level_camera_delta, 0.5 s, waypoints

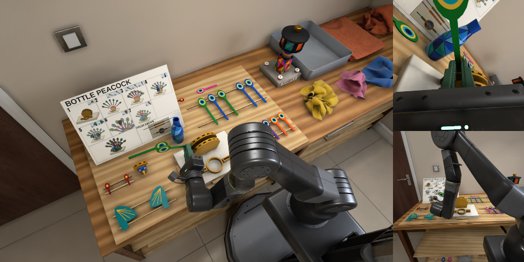R -23 837 442, -19 17 97, 43 -87 23, 9. Base. Camera 944, 1 85 53, 100 -2 0

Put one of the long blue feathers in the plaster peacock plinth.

R502498492499499501514 B500500500
